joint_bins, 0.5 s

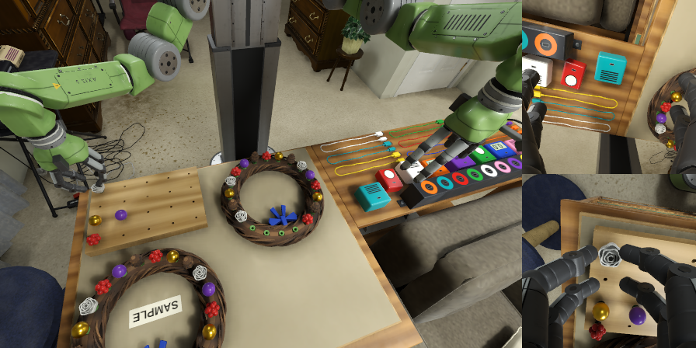R joints 50 9 29 69 129 136 -21, 381 -550 98, 0 1 -100, -18 98 0, 19, tips 19 -18 147, 18 18 147, -18 18 146, -18 -18 146. L joints 3 33 48 30 124 142 -137, 643 226 257, 0 1 -100, 19 -98 -1, 126, tips 18 74 147, 18 -74 147, -18 -74 147, -18 74 147. Torso joints 807. Base. Camera 833 -258 627, -54 22 -81, 30 95 6

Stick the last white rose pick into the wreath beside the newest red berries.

129 130 126 126 129 126 130 40 128 128 128 128 128 128 128 128 128 128 128 128 128 128 128 128 128 128 128 255 128 128 128 128 128 128 128 128 128 128 128 128 128 128 128 128
